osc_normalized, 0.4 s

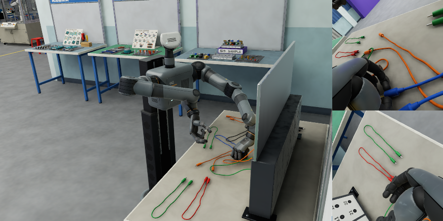R 543 -236 205, 97 5 -23, -17 -55 -82, 37, tips 17 20 123, 26 73 124, 6 74 124, -13 40 67. L 611 -37 -2, 1 0 -100, 31 95 0, 2, tips 17 -32 106, 25 -57 108, 6 -44 74, -13 -40 66. Base. Camera 1431 -1276 921, -69 61 -39, 68 73 -6

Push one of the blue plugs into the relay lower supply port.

[-0.033, 0.112, -0.017, 0.028, 0.003, 0.042, 0.24, 0.000, 0.000, 0.000, 0.000, 0.000, 0.000, 0.000, 0.000, 0.000, 0.000, 0.000, 0.000, -0.001, -0.003, 0.052, 0.000, 0.000, 0.000, 1.00, 0.001, -0.025, -0.008, -0.006, 0.019, -0.010, 0.000, 0.000, -0.015, 0.000, 0.000, -0.014, 0.000, 0.000, 0.000]
